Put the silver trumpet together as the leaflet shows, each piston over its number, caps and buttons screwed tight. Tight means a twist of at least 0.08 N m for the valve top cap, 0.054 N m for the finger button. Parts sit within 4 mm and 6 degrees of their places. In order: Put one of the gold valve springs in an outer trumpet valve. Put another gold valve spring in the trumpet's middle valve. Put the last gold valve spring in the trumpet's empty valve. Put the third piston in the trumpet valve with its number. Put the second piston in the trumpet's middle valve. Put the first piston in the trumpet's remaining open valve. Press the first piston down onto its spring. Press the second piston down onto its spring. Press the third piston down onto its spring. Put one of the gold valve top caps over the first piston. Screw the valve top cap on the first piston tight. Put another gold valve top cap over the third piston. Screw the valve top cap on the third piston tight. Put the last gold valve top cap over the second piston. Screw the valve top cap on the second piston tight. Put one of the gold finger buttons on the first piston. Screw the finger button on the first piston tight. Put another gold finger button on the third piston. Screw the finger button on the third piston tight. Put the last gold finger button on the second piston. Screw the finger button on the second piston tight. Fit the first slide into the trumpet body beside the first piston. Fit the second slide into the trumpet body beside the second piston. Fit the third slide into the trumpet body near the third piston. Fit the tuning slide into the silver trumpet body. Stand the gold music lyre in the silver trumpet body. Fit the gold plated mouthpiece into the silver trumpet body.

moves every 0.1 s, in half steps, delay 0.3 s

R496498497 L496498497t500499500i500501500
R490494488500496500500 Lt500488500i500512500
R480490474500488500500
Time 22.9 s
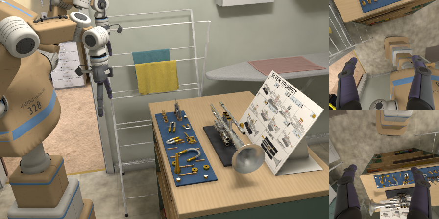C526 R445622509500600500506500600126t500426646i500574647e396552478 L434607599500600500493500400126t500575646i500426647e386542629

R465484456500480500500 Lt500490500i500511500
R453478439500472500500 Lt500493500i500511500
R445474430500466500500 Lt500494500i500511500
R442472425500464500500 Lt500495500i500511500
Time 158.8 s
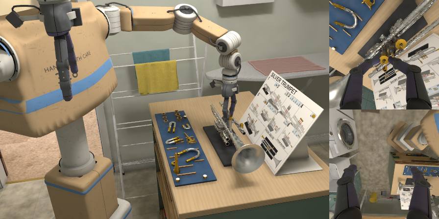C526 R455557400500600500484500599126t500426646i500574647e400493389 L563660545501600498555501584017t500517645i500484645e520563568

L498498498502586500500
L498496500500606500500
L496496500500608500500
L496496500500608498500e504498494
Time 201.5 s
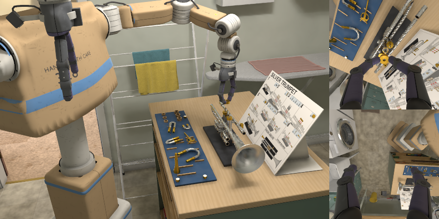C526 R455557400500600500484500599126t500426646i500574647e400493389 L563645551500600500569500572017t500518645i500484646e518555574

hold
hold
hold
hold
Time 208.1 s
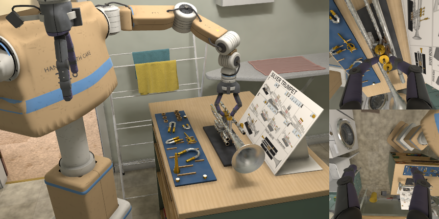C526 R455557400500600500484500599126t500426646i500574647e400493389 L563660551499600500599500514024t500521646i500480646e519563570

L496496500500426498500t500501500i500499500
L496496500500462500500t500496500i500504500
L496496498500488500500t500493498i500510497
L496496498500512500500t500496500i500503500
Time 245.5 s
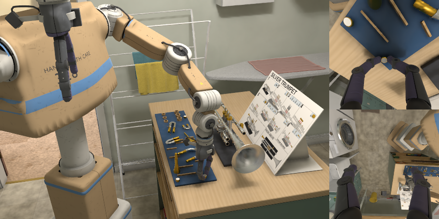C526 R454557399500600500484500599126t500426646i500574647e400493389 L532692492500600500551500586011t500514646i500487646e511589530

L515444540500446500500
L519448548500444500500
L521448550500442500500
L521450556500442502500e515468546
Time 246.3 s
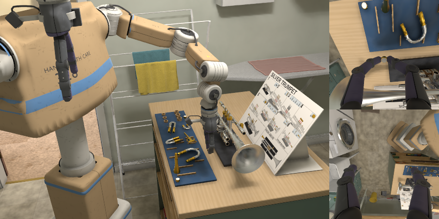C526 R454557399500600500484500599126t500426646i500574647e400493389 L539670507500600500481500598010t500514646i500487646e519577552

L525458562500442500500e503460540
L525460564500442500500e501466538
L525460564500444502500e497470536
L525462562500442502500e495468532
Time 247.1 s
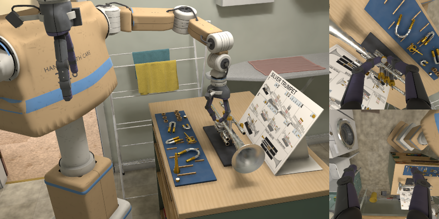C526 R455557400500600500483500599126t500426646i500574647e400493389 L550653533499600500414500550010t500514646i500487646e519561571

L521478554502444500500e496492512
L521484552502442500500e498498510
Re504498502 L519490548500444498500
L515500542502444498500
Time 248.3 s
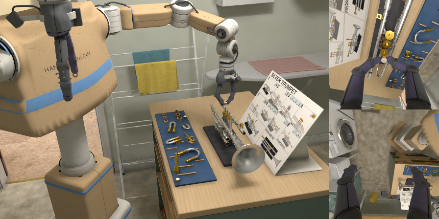C526 R455557400500600500484500599126t500426646i500574647e400493389 L561650558499600500412499452010t500514646i500487646e517559578

hold
hold
hold
hold
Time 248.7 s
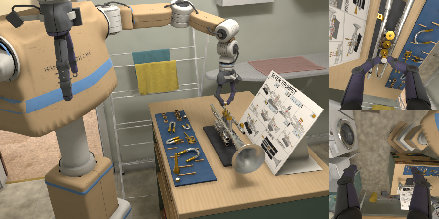C526 R455557400500600500484500599126t500426646i500574647e400493389 L562650558499600500412499452010t500514646i500487646e517559578

L496496498
L494496496
hold
hold
L496496498
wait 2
L496500496
L498504496
L498506496500500498500
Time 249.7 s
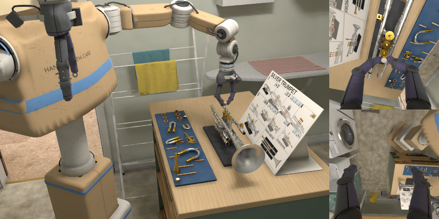C526 R455557400500600500484500599126t500426646i500574647e400493389 L561650557499600500412499452010t500514646i500487646e517559578

L498504496
L496504498
hold
L496502500
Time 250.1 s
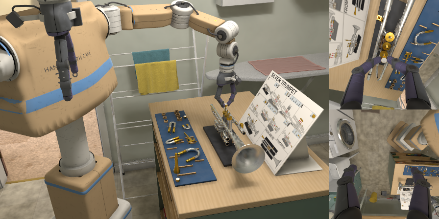C526 R455557400500600500484500599126t500426646i500574647e400493389 L562652557500600500412500452010t500514646i500487646e517560578

L496502498
L496500498
hold
hold
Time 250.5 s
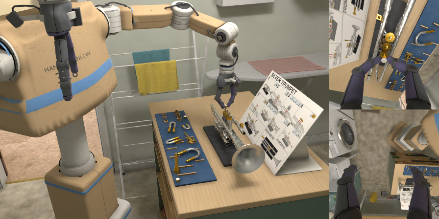C526 R455557400500600500484500599126t500426646i500574647e400493389 L562653557500600500412500452010t500514646i500487646e517561578

L496498500500504500500
L496498500500516500500t500491497i500514494
L496498500500552500500
L496498500500590500500t500492497i500513495
L496498500500608500500
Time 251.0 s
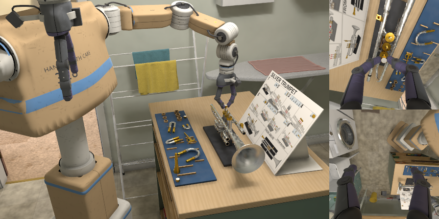C526 R455557400500600500484500599126t500426646i500574647e400493389 L562653557500600500410500456010t500514646i500487646e517561578

L496498500500614500500i500512495
L496498500500616500500t500492497
L496498500500614500500e508482488
L498498500500612500500
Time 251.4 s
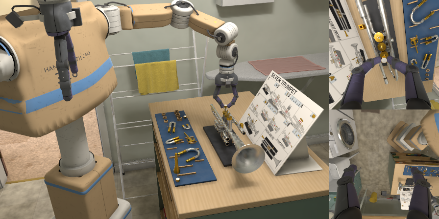C526 R455557400500600500484500599126t500426646i500574647e400493389 L561653557500600500407500538011t500514646i500487646e517559577

L498498500500612500500e504496488
L496498500500612500500
L496498500500612500500e502504494
L498498498500612500500
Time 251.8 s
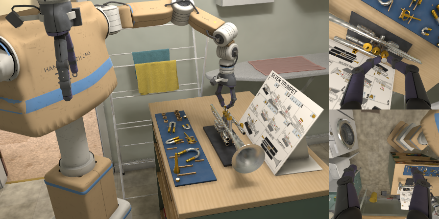C526 R454557400500600500484500599126t500426646i500574647e400493389 L561653557499600500457500590011t500514646i500487646e518556576

L498498498500612500500e504506494
Re506500500 L496498498500612498500
L496496498500614500500e504504496
L498496498500612500500
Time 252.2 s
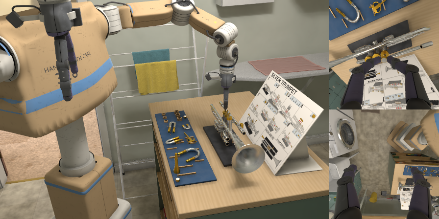C526 R455557400500600500483500599126t500426646i500574647e400494390 L561653557499600500537500593011t500514646i500487646e518556575

L496498498500612500500e500508496
L496496498500614500500
L496496498500614500500e502504496
L496496498500612500500
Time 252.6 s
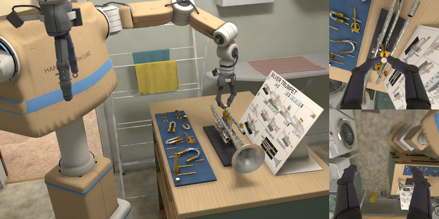C526 R455557400500600500484500599126t500426646i500574647e400493389 L561653557500600501593500536011t500514646i500487646e518556576

L496498498498612500500e504502498
L496496498498614500500e500504498
L496496498500612500500
L496496498500612498500e502502498
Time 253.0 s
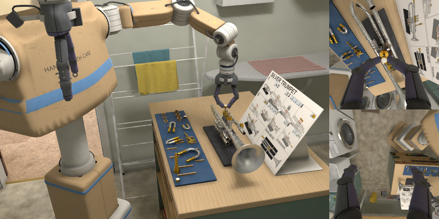C526 R455557400500600500484500599126t500426646i500574647e400493389 L562653557500600500583500445011t500514646i500487646e518556576

Re506498500 L496496498500612498500
L496498498500614500500
L496496498500604500500
L496496498500568500500t500491496i500513495
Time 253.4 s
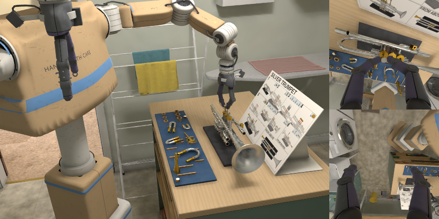C526 R455557400500600500484500599126t500426646i500574647e400493388 L562653557500600500525500403011t500514646i500486646e518556576

hold
Li500514494
Li500515494
L496496500500500500500t500493497i500512496
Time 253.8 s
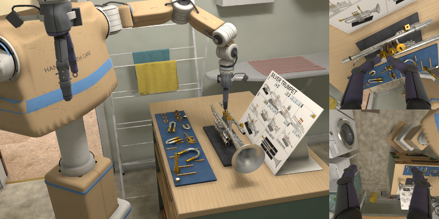C526 R455557400500600500484500599126t500426646i500574647e400493389 L562653557500600500475500403011t500513646i500486646e518554576

L496494500500504500500t500498499i500504499
L496492500500500500500t500501500i500499500
L496492498500460500500t500503500i500497500
L496492498500414500500t500503500i500497500
L496494500500392500500
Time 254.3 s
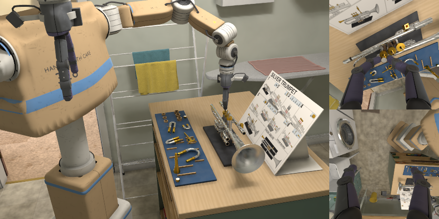C526 R455557400500600500484500599126t500426646i500574647e400493389 L562653557500600500475500403013t500515646i500486647e518554576

L496494500500388500500
L496496500500386500500t500501500i500499500
L496496498502386500500
L498496498502386500500
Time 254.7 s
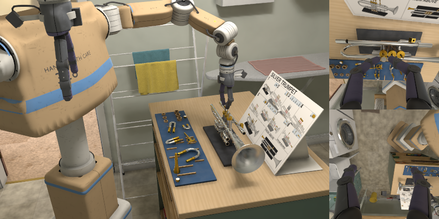C526 R455557400500600500484500599126t500426646i500574647e400493389 L562652557500600500544500410019t500518646i500483647e517557577

L496496498500388500500
L496498500500390500500
L496498500500388500500
L496496498500388500500e502506494
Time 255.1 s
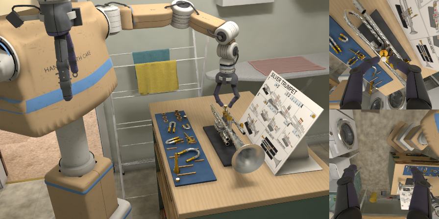C526 R455557400500600500484500599126t500426646i500574647e400493389 L562652557500600500599500483020t500519646i500482647e517560577

L496496500502386500500e500496492
L496496498502390500500
L496496498500388500500e502500494
L496496500500388498500
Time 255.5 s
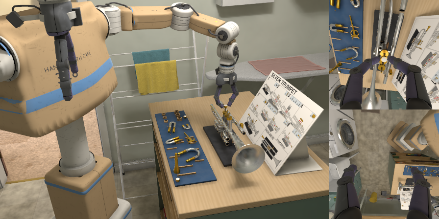C526 R455557400500600500484500599126t500426646i500574647e400493389 L562652557499600500585501553020t500519646i500482647e517562577

L496496500500390498500e504498498
L496498500500388500500
L496496498500388500500e504500492
L496496498500388500500
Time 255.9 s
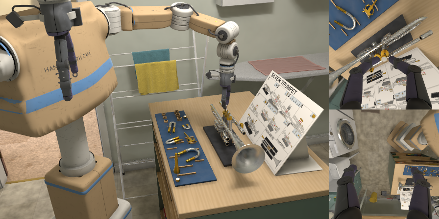C526 R455557400500600500484500599126t500426646i500574647e400493389 L561652557500600500517500599020t500519646i500482647e517562578

L496494498500386500500e504502494
L496496500500390500500
L496496500500388500500e502498494
L496496500500388500500
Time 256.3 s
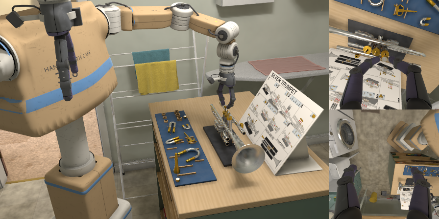C526 R455557400500600500484500599126t500426646i500574647e400493389 L562652557500600500439500579020t500519646i500482647e517562578

L496496498500388498500e502502498
L496498498500388500500
L496498500500396500500
L496500500500428500500
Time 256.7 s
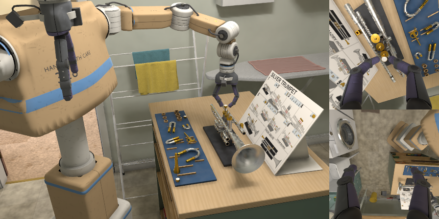C526 R455557400500600500484500599126t500426646i500574647e400493389 L562652557500600500400500507020t500519646i500482647e517562578

L496504498500462498500t500495500i500505500
L496502498500488500500
L496498498500512500500t500497499i500505499
L496496498500552500500t500491496i500514494e504488492
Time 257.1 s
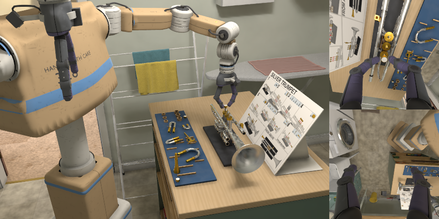C526 R455557400500600500484500599126t500426646i500574647e400493389 L562653557500600500412500452016t500516646i500484647e516565578

L496496500500590500500t500486493i500521489
L496496500500608500500i500520490
L496494500500612498500t500486494i500521490
L496494500500612498500t500484493i500524489
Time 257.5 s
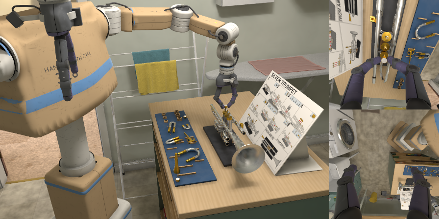C526 R455557400500600500484500599126t500426646i500574647e400493389 L562654557500600500401500487011t500514645i500487646e517563578

L496494500500612500500t500483492i500525487
L496494498500612500500e506484488
L498494498500610500500t500484493i500525488
L498494498500612500500i500524488
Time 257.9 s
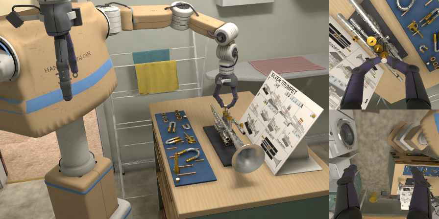C526 R455557400500600500484500599126t500426646i500574647e400493389 L561654557500600500424500565010t500513645i500487646e517561578

L496494498500614500500
L496494498500614500500t500485493i500522489
L496494498500612500500t500486494
L496494498500612498500i500521490e500498496
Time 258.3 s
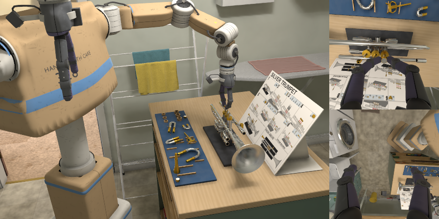C526 R455557400500600500484500599126t500426646i500574647e400493389 L561654557499600500507500600010t500514645i500487646e518558576

L496494498500612498500
L496496498500610500500e502502492
L496494498500614500500t500486494i500520491
L496494498500612500500e502506496
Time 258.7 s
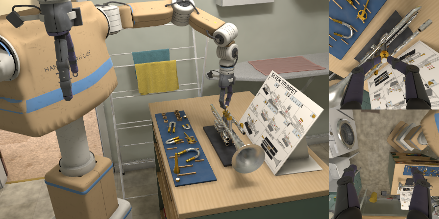C526 R455557400500600500484500599126t500426646i500574647e400493389 L562654557500600500571500570010t500514645i500487646e518556576

L496494498500612500500i500519491
L496494498500610500500t500487494e502502494
L496496496500614500500
L496496498500612500500e504502494
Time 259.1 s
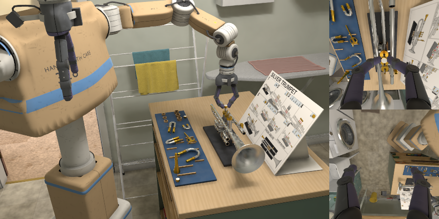C526 R455557400500600500484500599126t500426646i500574647e400493389 L562654557500600500600500494010t500514645i500487646e518556576

L496494498500612500500e502504496
L496494498500612500500
L496494498500612500500e502502496
Re506494498 L496494498500612500500
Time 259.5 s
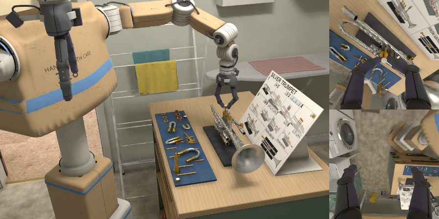C526 R455557400500600500483500599126t500426646i500574647e400494389 L562654557500600501562501422010t500514645i500487646e518556576

L494494498498606500500
L496494498498566498500
hold
L494494498500504500500
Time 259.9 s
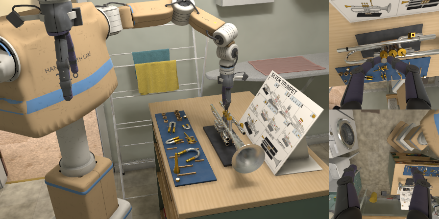C526 R455557400500600500484500599126t500426646i500574647e399493389 L562654557500600500486500401010t500514645i500487646e518555575

hold
Lt500492497i500512495
L496492498500504500500t500497499i500504499
L496490500500500500500t500501500i500499500
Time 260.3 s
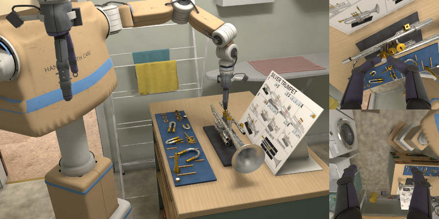C526 R455557400500600500484500599126t500426646i500574647e399493389 L562654557500600500475500403010t500514645i500487646e518554576

L496490500500458500500t500503500i500497500
L496492500500414500500
L496494500500392500500
L496496500500388500500
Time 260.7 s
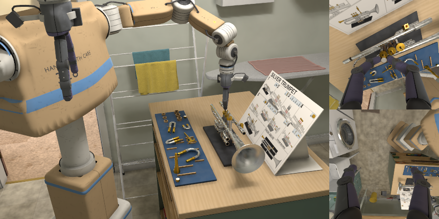C526 R454557400500600500484500599126t500426646i500574647e399493389 L562652557500600500495500400016t500516646i500484647e518554576

L496498500500386500500t500501500i500499500
L496498498502388500500
L496496498502388500500t500501500i500499500
L496496498500386500500t500501500i500499500
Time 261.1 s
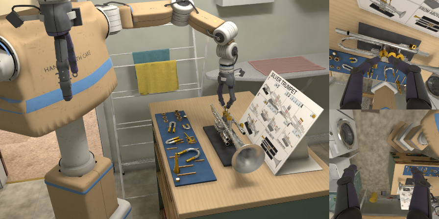C526 R455557400500600500484500599126t500426646i500574647e400493389 L562652557500600500562500422018t500517646i500483646e517558577

L496496500500386500500
L496496500500390500500
L496496500500386500500e504508494
L496496500500388500500
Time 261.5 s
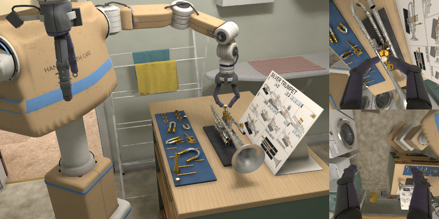C526 R455557400500600500484500599126t500426646i500574647e400493389 L562652557500600500600500493020t500519646i500482646e517561577

L498496498500388500500e506498490
L496496498500388500500
L496496498500386500500e502498494
L496498500500388500500
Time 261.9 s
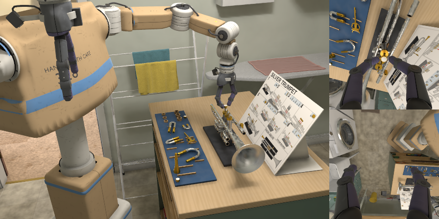C526 R455557400500600500484500599126t500426646i500574647e400493389 L561652557499600500572501569020t500519646i500482647e517562578

L498496498500390500500e504500492
L496496500500390500500
L496494498500386500500e502500496
L494496500500386500500e504498496
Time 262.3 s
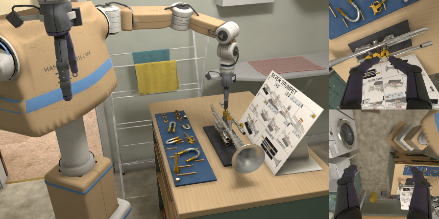C526 R455557400500600500484500599126t500426646i500574647e400493389 L562653557499600500497500600020t500519646i500482647e517562578

L496496498500386500500
L496496500500388500500e502504496
L496498500500390500500e502500496
L496496498500388500500e504496494
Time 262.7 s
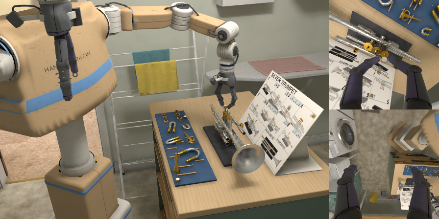C526 R455557400500600500484500599126t500426646i500574647e400493389 L562652557500600499417500556020t500519646i500482647e517562578

L496496498500388500500
L496496498500396500500
L496500500500426500500
L496504500502462500500t500496500i500505500
